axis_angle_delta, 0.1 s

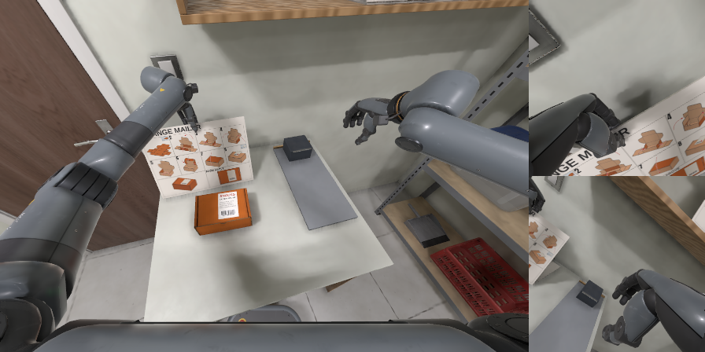R 569 -264 1175, 20 4 -98, 96 18 21, 48, tips 17 14 124, 26 79 125, 6 79 125, -15 79 121. L 750 278 1064, -14 -20 -97, -94 -27 19, 0, tips 16 -39 123, 24 -53 125, 6 -53 124, -13 -54 120. Base. Head 0 50. Camera 128 0 1498, 64 0 -77, 0 -100 0

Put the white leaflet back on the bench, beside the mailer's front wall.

right position: 0.0 0.0 0.0; gripper: 4.8; thumb: 0.0 0.0 0.0; middle: 0.0 0.1 0.0; ring: 0.0 0.0 0.0
left position: -1.8 -0.5 0.9; rotation: 0.00 -1.00 0.00 0.5; thumb: 0.6 -3.0 -1.5; index: -0.2 2.0 -1.0; middle: 0.0 0.7 -0.4; ring: 0.0 0.4 -0.2
base: 0.0 0.0 0.0
head: -0.1 0.0
